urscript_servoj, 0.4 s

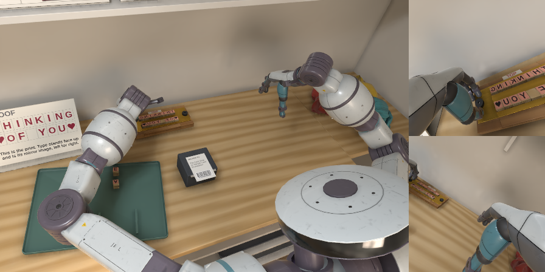R joints 107 55 -40 117 -116 101 -135, 720 -282 246, 0 0 -100, 100 0 0, 119, tips 21 -14 152, 30 130 154, 6 130 155. L joints 115 40 -75 84 51 -74 56, 951 218 48, 1 -1 -100, -98 -18 -1, 27, tips 21 -35 153, 34 -83 155, 9 -82 155. Torso joints 278. Base. Camera -13 418 1018, 60 -35 -72, -39 -91 12
servoj([1.8636, 0.9646, -0.7045, 2.0368, -2.0294, 1.7657, -2.3493]) # right
rq_move(0) # right
set_thumb([0.021, -0.014, 0.152]) # right
set_index([0.030, 0.130, 0.154]) # right
set_middle([0.006, 0.130, 0.155]) # right
servoj([2.0110, 0.6930, -1.3070, 1.4677, 0.8814, -1.2952, 0.9770]) # left
rq_move(197) # left
set_thumb([0.021, -0.035, 0.153]) # left
set_index([0.034, -0.083, 0.155]) # left
set_middle([0.009, -0.082, 0.155]) # left
set_torso([0.278])
set_base([0.000, 0.000, 0.0000])

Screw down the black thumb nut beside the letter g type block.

servoj([1.8681, 0.9632, -0.7032, 2.0364, -2.0281, 1.7691, -2.3493]) # right
servoj([2.0409, 0.4853, -1.3219, 1.2875, 0.7156, -1.8116, 1.6829]) # left
set_thumb([0.022, -0.035, 0.153]) # left
set_torso([0.276])
set_base([0.000, 0.000, 0.0005])
